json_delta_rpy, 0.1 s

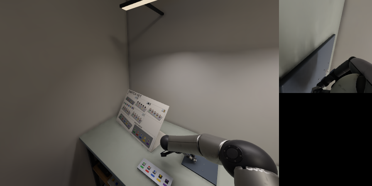R 548 -260 34, -38 -66 -65, 86 -51 2, 0, tips 13 32 104, 14 44 105, 6 36 58, -8 35 52. Base. Camera 144 6 562, 93 7 -36, 7 -100 0

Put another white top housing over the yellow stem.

{"arm": {"position": {"x": -0.8, "y": -1.1, "z": 1.5}, "rotation": {"roll": 2.9, "pitch": -2.4, "yaw": 1.3}}}
